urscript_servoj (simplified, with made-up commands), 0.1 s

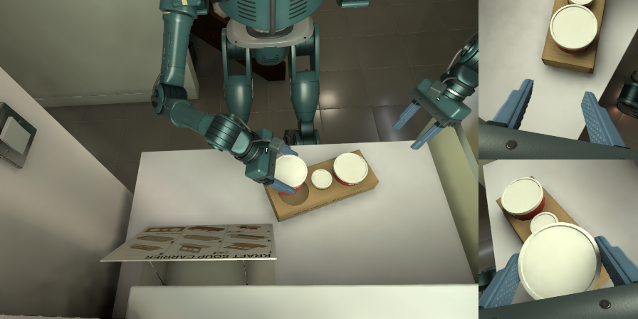R joints 48 13 -38 90 -112 83 -33, 511 32 139, 9 69 -72, 99 -13 0, 85. L joints 76 85 -76 115 -77 62 -46, 428 314 158, 29 -43 -86, -93 -33 -15, 59. Torso joints 285. Base. Camera 835 -27 802, -48 -9 -88, -2 100 -9
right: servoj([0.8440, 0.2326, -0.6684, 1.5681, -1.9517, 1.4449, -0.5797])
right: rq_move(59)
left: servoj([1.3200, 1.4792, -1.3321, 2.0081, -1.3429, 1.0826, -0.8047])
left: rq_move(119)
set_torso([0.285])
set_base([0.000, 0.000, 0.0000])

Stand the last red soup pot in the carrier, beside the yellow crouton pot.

right: servoj([0.8832, 0.1855, -0.6891, 1.4549, -1.9277, 1.4347, -0.6670])
right: rq_move(70)
left: servoj([1.3197, 1.4807, -1.3322, 2.0096, -1.3419, 1.0813, -0.8053])
set_base([0.000, 0.000, 0.0001])
